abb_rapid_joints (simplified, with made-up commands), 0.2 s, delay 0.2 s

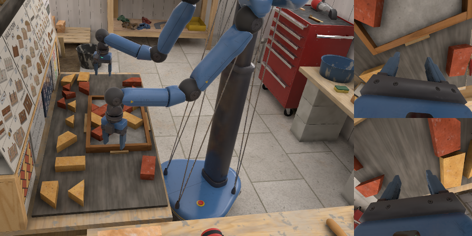R joints 40 16 90 0 -106 81, 427 -504 91, 0 0 -100, 86 -51 0, 66. L joints -9 31 66 0 -97 48, 615 133 91, 0 0 -100, -63 78 0, 66. Torso joints 716. Base. Camera 1036 1193 971, -47 -69 -54, -86 51 10
T_ROB_R: MoveAbsJ [39.7,16.2,89.9,-0.1,-106.2,80.6], v10, fine, tool0;
T_ROB_R: g_MoveTo 66.2;
T_ROB_L: MoveAbsJ [-8.8,31.4,66.0,0.0,-97.3,47.9], v10, fine, tool0;
T_ROB_L: g_MoveTo 66.2;
Set_torso [716.3];
Set_base [0.0,0.0,0.0];

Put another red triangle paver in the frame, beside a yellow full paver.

T_ROB_R: MoveAbsJ [39.7,16.3,89.8,-0.1,-106.1,80.6], v300, fine, tool0;
T_ROB_L: MoveAbsJ [-8.8,31.5,65.9,0.0,-97.2,47.9], v300, fine, tool0;
Set_base [-9.8,-44.2,12.4];
